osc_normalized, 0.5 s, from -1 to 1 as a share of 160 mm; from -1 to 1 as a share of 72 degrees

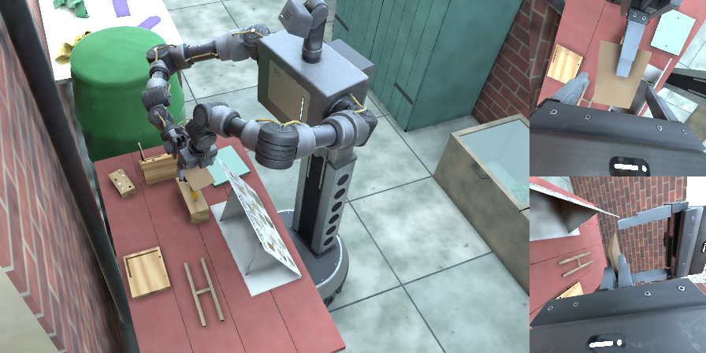R 497 -25 339, 0 97 -25, 0 25 97, 4. L 500 8 356, 0 -26 -97, -100 0 0, 101. Base. Camera 990 997 1576, -40 -52 -75, -81 58 4

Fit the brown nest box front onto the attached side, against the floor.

[0.000, 0.000, 0.000, 0.000, 0.000, 0.000, 0.98, -0.002, 0.144, 0.112, 0.000, 0.000, 0.000, -0.83, 0.000, 0.000, 0.000]
